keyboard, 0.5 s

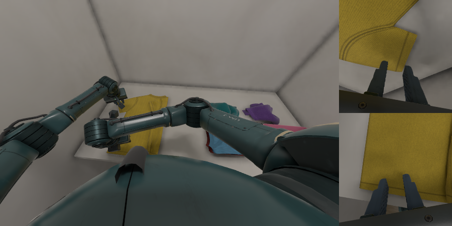R -214 470 227, -8 94 33, 97 0 24, 26. L -308 493 500, -17 90 39, -92 0 -39, 27. Base. Head -14 50. Camera 1322, 0 77 64, 100 0 0

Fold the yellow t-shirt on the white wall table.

R> a51 f25 s7 q1 L> a3 f8 w3 k2 l1
